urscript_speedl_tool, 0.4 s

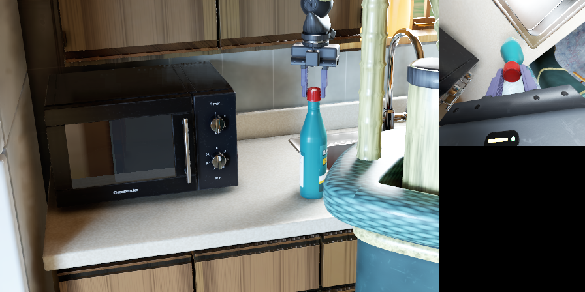R 219 464 1580, -1 100 1, 95 2 -32, 34. Camera 913, -1 35 93, 100 4 0

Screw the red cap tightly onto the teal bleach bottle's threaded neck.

speedl(in_tool([0.000, 0.000, 0.009, 0.00, 0.00, 0.00]), a=5)
rq_move(255)
